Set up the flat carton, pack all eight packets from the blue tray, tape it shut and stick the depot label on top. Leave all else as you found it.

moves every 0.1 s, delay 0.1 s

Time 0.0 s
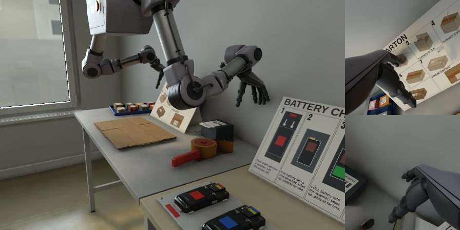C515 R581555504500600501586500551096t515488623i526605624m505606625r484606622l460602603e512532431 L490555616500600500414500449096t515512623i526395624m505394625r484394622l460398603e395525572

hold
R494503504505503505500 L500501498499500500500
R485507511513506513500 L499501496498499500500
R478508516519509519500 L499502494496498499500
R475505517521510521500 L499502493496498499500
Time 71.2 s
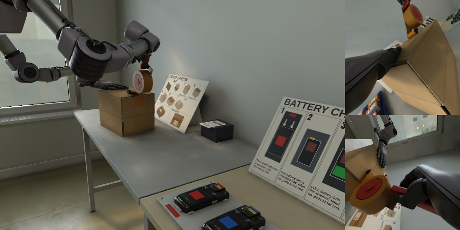C515 R467516541539572557443470577016t518528624i522560625m505558624r489550617l474536598e445508421 L415572597546589492413546516028t550394574i530356596m505347602r480355597l456377585e327529542

R483501520498500499500r500496498 Lt503502500i500501501r500502502
R483500519 Li500501501r500501501
R489499512 Lt502501501m500503503
R495500504 Lr500502502
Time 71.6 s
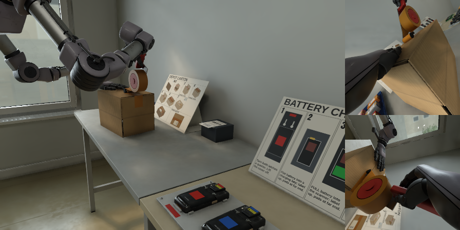C515 R460516549539573556443471577016t518528624i522560625m505558624r489549617l474536598e440517433 L415572597546589492413547516029t551395574i530356596m505347602r480356597l456377585e327529542

Lt503501501r500501502
Lt499500500i500502502
Lr500502503
Lr500502502
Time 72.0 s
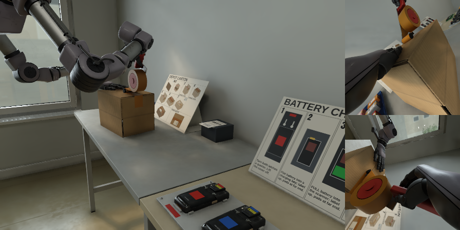C515 R460516549539573556443471577016t518528624i522560625m505558624r489549617l474536598e439518435 L415571597546589492413546516028t551395574i530357597m505347602r480355598l456377585e327529542

R499501498 Lt499500500
hold
R499501498
hold
Lt501500501
hold
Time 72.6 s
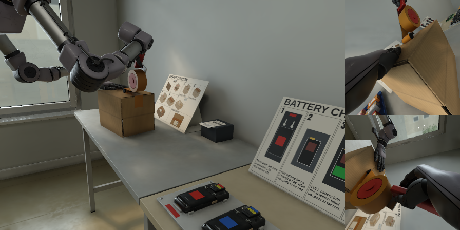C515 R460516549539573556443471577016t518528624i522560625m505558624r489549617l474536598e439518434 L415571597546589492413547516028t550395574i530357597m505347602r480355598l456377585e327529542

L494501496501500502500
L485487494501500504500m500502503
L473478490501501506500t500501500
L462479488502501508500t503501500i500499500m500499500r500499500
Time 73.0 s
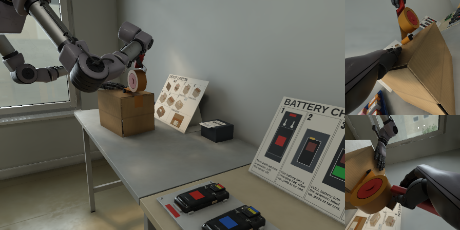C515 R460516549539573556443471577016t518528624i522560625m505558624r489549617l474536598e439518434 L411568596543590492412544516027t551395575i530358598m505348604r480357599l456377585e326530540

L454488486502501510500t504501499i500499499m500499498r500499499
L451494484501501511500m500498497r500499499
L457502487501501510500m500500499
L474515492t501500500m500501500
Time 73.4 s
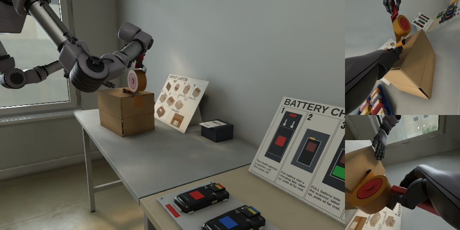C515 R460516549539573556443471577016t518528624i522560625m505558624r489549617l474536598e439518434 L392564590531595494407531518027t555396574i530357597m505349606r480356598l456377585e317535532

R497501504 L488520496500501503500
R491501512 L496513498m500497496
R485501518 Lm500500499
R483502520 Lt501500500r500500499
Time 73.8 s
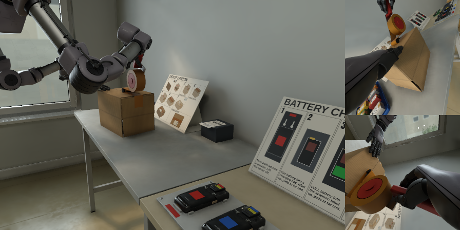C515 R458516552539573557443471577016t518528624i522560625m505558624r489549617l474536598e438520437 L388568589529595495406530519030t556396574i530356596m505346601r480355597l456377585e312536529

R483502520 Lm500501500
R483502520 Lm500504503r500501501
R483501520 Lm500502501
R483501520 Li500502502m500504503
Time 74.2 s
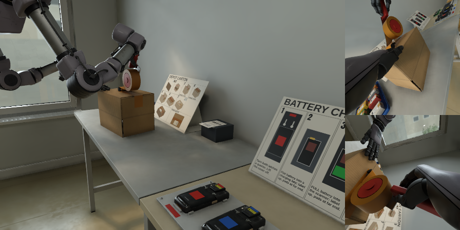C515 R451517561539573557443471577016t519528624i522560625m505558624r489549617l474535598e430527449 L388568589529595495406530519031t557396574i530356596m505345600r480354596l456377585e311536529

R483501520 Lt499500500m500502500r500502502
R483501520 Li500502503m500505503
R483502520 Lm500503501r500502502
R483502520 Li500503504m500501499r500502503
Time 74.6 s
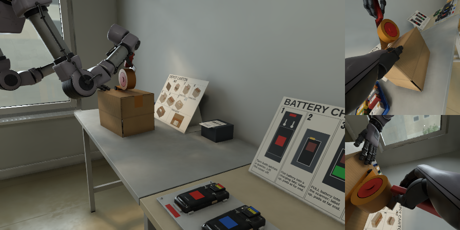C515 R444517569539573557443471577016t519528624i522560625m505558624r489549617l474535598e421531461 L388568589529595495406530519031t555396574i530355595m505345599r480354596l456377585e311536529

R484502520 Li500502502m500502501
R484502520 L499504499
R484502520 Lm500502503r500503504
R484502518498500498500 Li499504504m500502504
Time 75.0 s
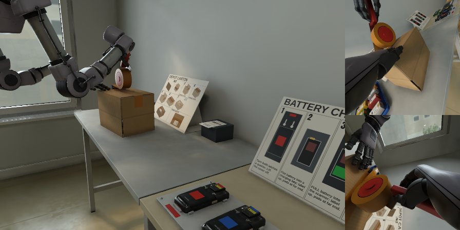C515 R437517578539573557443471577016t519528624i522561625m505558624r489548617l474535597e411532472 L388569589529596495406530519031t556396574i531355595m505345597r480354596l456377585e312536529

R486503516 Li499505505m500503504r500503503
R489504513497500498500 Lm500503504r500502502
R491502512497500498500 Lm500503504
R490503512497500498500 Li499505505m500503505r501504504
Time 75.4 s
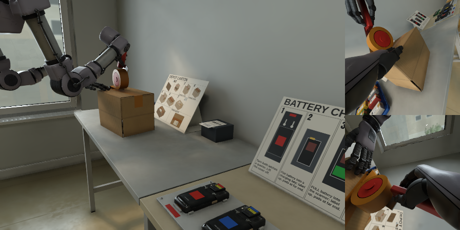C515 R432518584541573555443473577016t519528624i522560625m505558624r489548617l474535597e402532479 L388568589529595495406530519030t556396574i530356596m505346599r480354596l456377585e312536529

R490506510 Li499503504
Lm500504505
R497508501 Lm500504505r500503504
Li499505506
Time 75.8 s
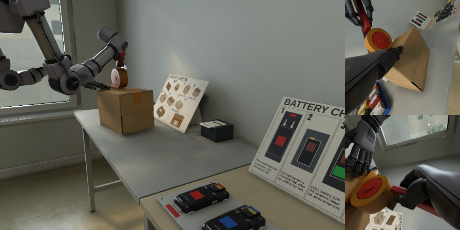C515 R430518587541573554442475578016t518528624i522560625m505558623r489548617l474535597e398531484 L388568589530595494407531518030t556396574i530356596m505345600r480356598l456377585e311536530

Lm500504506
Lm500505506r500502503
Lm500505506r500502502
R498503500 Lm500503504r500503503
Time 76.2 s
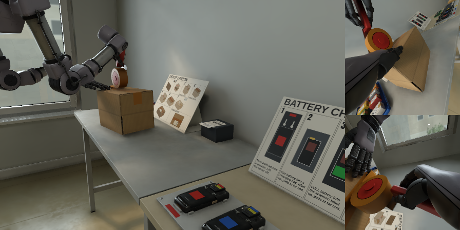C515 R430518587541573554442475578016t518528624i522560625m505558623r489548617l474535597e398531484 L388568589531595494407532518030t556396574i530357597m505346601r480356599l456377585e310536530

R497493502 Lm500504505r500502501
R496482503 Lm500505505r500501500
R497471502 Lm500507507r500501500
R501465498 L495499499m500506506r500501500
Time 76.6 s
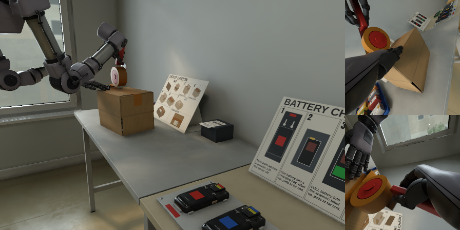C515 R429514588541574554442476578016t519528624i522560625m505558624r489548617l474535597e398530487 L388568588531595494407531519030t556396574i530357597m505346601r480356599l456377585e311536529

R506461492 L492486495m500505505r500501499
R507465490 L490474493
R505480494 L491465493i500499499m500500499r500500499
L492469495i500496496m500497497r500497497
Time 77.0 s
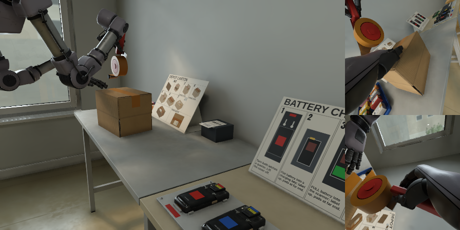C515 R431500585542573554442476578016t519528624i522560625m505558624r489548617l474535597e405526492 L385561586528596495406528519025t556396574i530361602m505351606r480358599l456377585e311536528

L495483496m500496496
Li500498497
L501500500
hold
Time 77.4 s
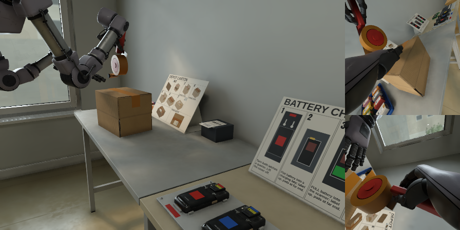C515 R431500585542573554442476578016t519528624i522560625m505558624r489548617l474535597e406526492 L383555585527596495406528519029t556396574i530357598m505347602r480355597l456377585e311536528

hold
hold
R500498501
R500498502
hold
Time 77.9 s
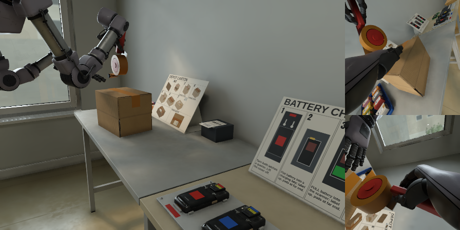C515 R431499586542573554442476578016t519528624i522560625m505558624r489548617l474535597e406526492 L383555585527596494406527519029t556396574i530357597m505347602r480355597l456377585e311536528

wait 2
R500498500 L500499500
R500494500e501495499 L500495500e500494500
R500489500e501489499 L501489500e500488500
R500483500e500482499 L501483501e500482500
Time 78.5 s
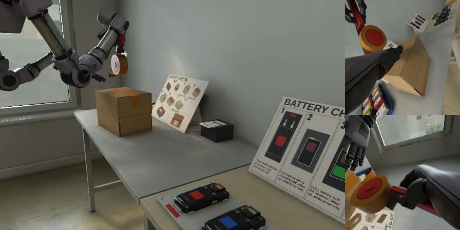C515 R431499586542573554442476578016t519528624i522560625m505558624r489548617l474535597e406525493 L383554585527596494406527519029t556396574i530357597m505347602r480355597l456377585e311536528

R500478500e501479500 L500479501e500479500
R500472500e502475502 L500474500e501477500
R500471500e503475503 L500473500e501477500
R500473500e502476502 L501473500e501477501
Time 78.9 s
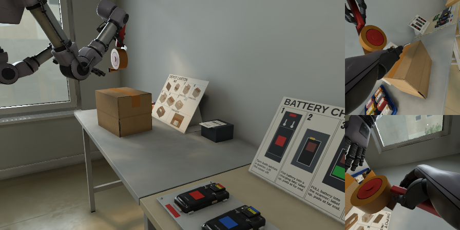C515 R431490586542573554442476578016t519528624i522560625m505558624r489548617l474535597e406517493 L383545585527596495406527519029t556396574i530357597m505347602r480355597l456377585e311528528

R500475500e501477501 L500476501e500478501
R500479500e500479500 L500480500e500479500
R500478500e501478500 L500479500e500478499
R500478500e501478500 L500479500e500478499
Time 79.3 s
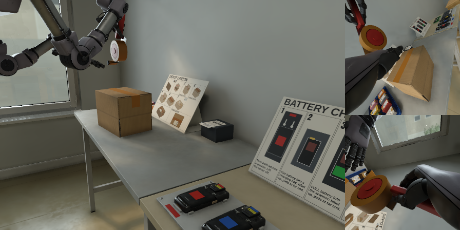C515 R431480586542573554442476578016t519528624i522560625m505558624r489548617l474535597e407507493 L383535585527596495406527519029t556396574i530357597m505347602r480355597l456377585e311519528

R500477500e501478500 L500478500e500478500
R500477500e501478500 L500478500e500478500
R500477500e501478500 L500479500e500478500
R500477500e501477500 L501478500e500478500
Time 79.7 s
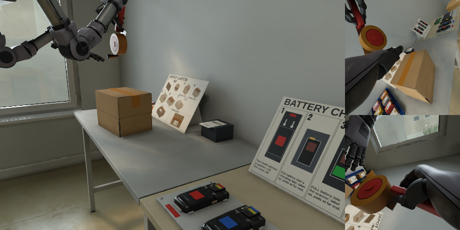C515 R431472586542573554442476578016t519528624i522560625m505558624r489548617l474535597e407499493 L383526585527596495406527519029t556396574i530357597m505347602r480355597l456377585e311510528

R500478500e500479500 L501479501e500478500
R500477500e500478500 L500478500e500478500
R500477500e500478500 L500479501e499478500
R500478500e500478500 L500479500e500478499
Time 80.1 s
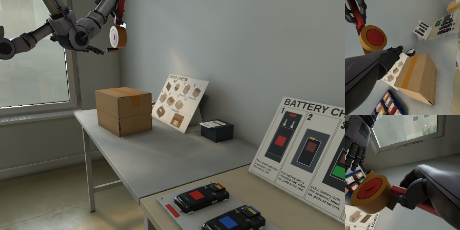C515 R431462586542573554442476578016t519528624i522560625m505558624r489548617l474535597e407490493 L383517585527596495406528519029t556396574i530357597m505347602r480355597l456377585e311501528

R500478500e500478500 L500479500e500478500
R500479500e500478499 L500480500e500478499
R500484500e498481497 L500485500e498479499
R500490500e498488496 L500491500e499485499
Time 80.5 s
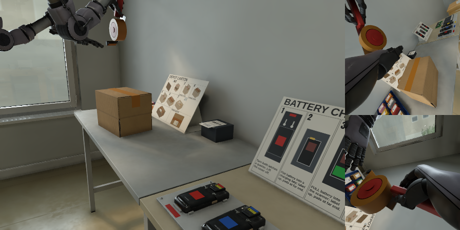C515 R431454586542573554442476578016t519528624i522560625m505558624r489548617l474535597e407481493 L383509585527596495406527519029t556396574i530357597m505347602r480355597l456377585e311492528

hold
hold
hold
hold
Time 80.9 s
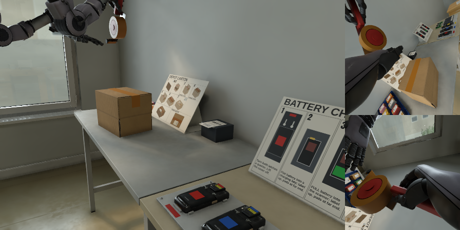C515 R431452586542574554442476578016t519528624i522560625m505558624r489548617l474535597e406478492 L383507585527596494406527519029t556396574i530357597m505347602r480355597l456377585e311488528

hold
B500501499
B501503496
B501508491
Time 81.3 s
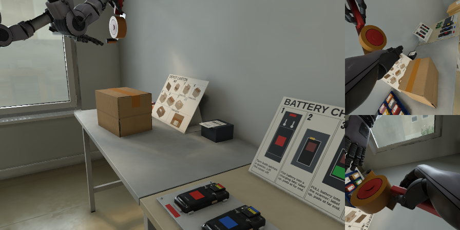C515 R431452586542573554442476578016t519528624i522560625m505558624r489548617l474535597e406478492 L383507585527596494406527519029t556396574i530357597m505347602r480355597l456377585e311488528

B502513485
R499499500 B503518479
L500499501 B505523474
B506528468
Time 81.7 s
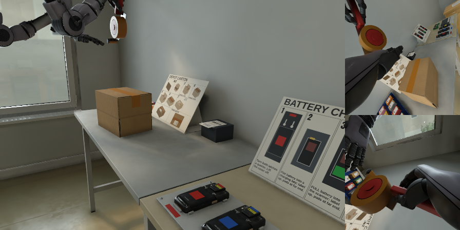C515 R432452585544573552446476581016t519528624i522560625m505558624r489548617l474535597e403478493 L384507587527596493407527524029t556396574i530357597m505347602r480355597l456377585e310488532

B506532463
B507537457
B508542452
B510546447
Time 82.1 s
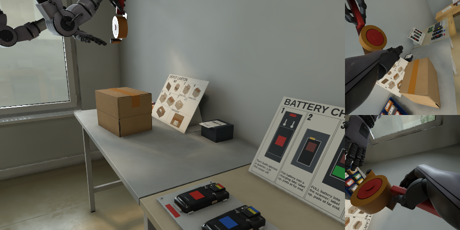C515 R434452585549573547455476586016t519528624i522560625m505558624r489548617l474535597e396478496 L387507592526596490410527534029t556396574i530357597m505347602r480355597l456377585e307488544

B511550442
B512553438
B513557433
B514560430
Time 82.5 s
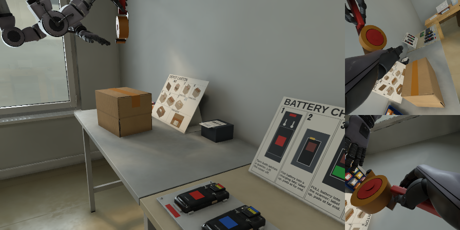C515 R437452583556573538470476592016t519528624i522560625m505558624r489548617l474535597e385478502 L392507598524596486417527548029t556396574i530357597m505347602r480355597l456377585e305488564

B515563426
B515566423
B516568419
B517570417
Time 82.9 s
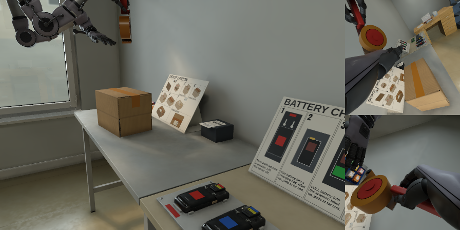C515 R440452581563573525490476596016t519528624i522560625m505558624r489548617l474535597e373478511 L399507605520596482429527565029t556396574i530357597m505347602r480355597l456377585e307488589

B518573414
B518574414
B519576411
B519576411
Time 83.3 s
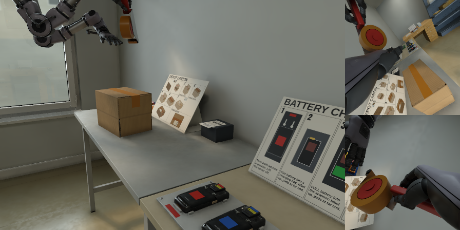C515 R444452577567573509514476596016t519528624i522560625m505558624r489548617l474535597e362478526 L410507610515596477447527580029t556396574i530357597m505347602r480355597l456377585e316488617

B519576411
B518576411
B519577409
B519578408
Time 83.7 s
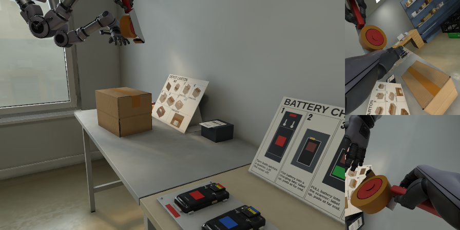C515 R446452572567573492538476589016t519528624i522560625m505558624r489548617l474535597e354478543 L421507613509596474469527591029t556396574i530357597m505347602r480355597l456377585e333488643

B519577409
B519578409
B519575413
B518574414
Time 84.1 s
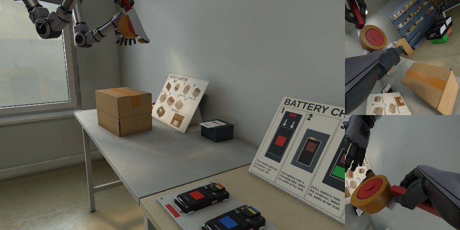C515 R447452567563573475559476577016t519528624i522560625m505558624r489548617l474535597e350478563 L434507613502596473493527596029t556396574i530357597m505347602r480355597l456377585e356488664

B518572415
B517569418
B516567421
B515565424
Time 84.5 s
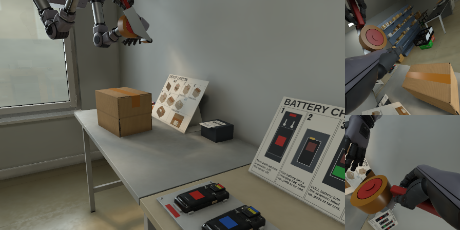C515 R447452562555573461576476560016t519528624i522560625m505558624r489548617l474535597e352478581 L445507609495596473516527595029t556396574i530357597m505347602r480355597l456377585e382488678

B514564425
B514561429
B513557433
B512552440
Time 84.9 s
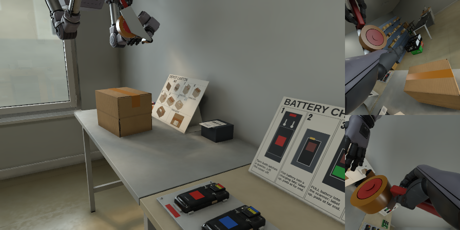C515 R446452558546573450587476543016t519528624i522560625m505558624r489548617l474535597e357478597 L454507605490596475536527589029t556396574i530357597m505347602r480355597l456377585e407488685

B510548444
B509545448
B508541452
B508537456
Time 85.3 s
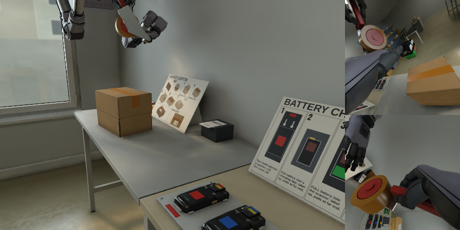C515 R444452555537573443593476529016t519528624i522560625m505558624r489548617l474535597e363478608 L459507600486596477549527583029t556396574i530357597m505347602r480355597l456377585e427488687

B507531463
B505527468
B504523474
B503518480
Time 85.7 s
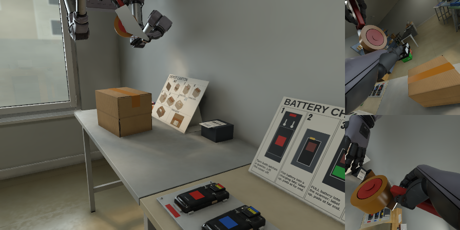C515 R443452553531573440595476519016t519528624i522560625m505558624r489548617l474535597e368478614 L463507596484596478557527577029t556396574i530357597m505347602r480355597l456377585e440488686

B502513486
B501508491
hold
hold
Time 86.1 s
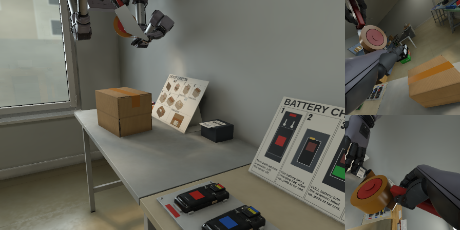C515 R443452553529573438596476516016t519528624i522560625m505558624r489548617l474535597e371478617 L464507595483596479560527575029t556396574i530357597m505347602r480355597l456377585e446488686

hold
hold
R498502502500499501500 L500502502
R490519511498494508500 L497512511500503500500
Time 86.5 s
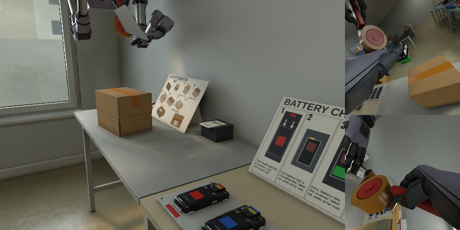C515 R443452553529573438596476516016t519528624i522560625m505558624r489548617l474535597e371478617 L464507595483596479560528575029t556396574i530357597m505347602r480355597l456377585e446488686

R481539521496489516500 L495523522500507501500
R474549528494484521500 L493529527501508501500
R473546527492482521500 L494527524500506502500
R472541524491480520500 L493525518500505503500
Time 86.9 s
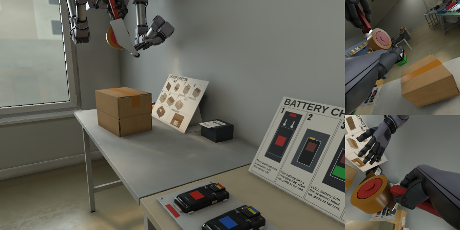C515 R435467561523575438595498533016t519528624i522560625m505558624r489548617l474535597e366482624 L462515603480596481566528570029t556396574i530357597m505347602r480355597l456377585e447489693

R471538523490479519500 L494525517500504504500
R472531519489478517500 L495522512500503505500
R475526516488478515500 L495520510500502505500
R477523513487477513500 L496519507500501505500
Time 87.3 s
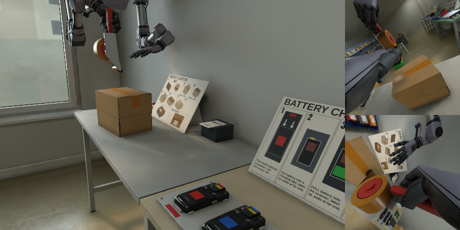C515 R423482569524570433578528557016t519528624i522560625m505558624r489548617l474535597e357487633 L459525610473595481568532566029t556396574i530357597m505347602r480355597l456377585e449490700

R478520511487477512500 L496519505501500505500
R480517508486476511500 L497518502501499505500
R482515507485476509500 L497517500501498505500
R484513507485476508500 L497516500501497505500
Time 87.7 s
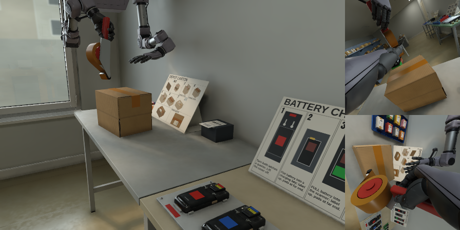C515 R415489573537561430550550570016t519528624i522560625m505558624r489548617l474535597e346488638 L457533611467593482565536567029t556396574i530357597m505347602r480355597l456377585e450489703

R485512508484476507500 L497515499501496504500
R487511508484476506500 L498515498502496504500
R488511509484476506500 L498515497502497503500
R489512512484475505500 L498515496503497503500
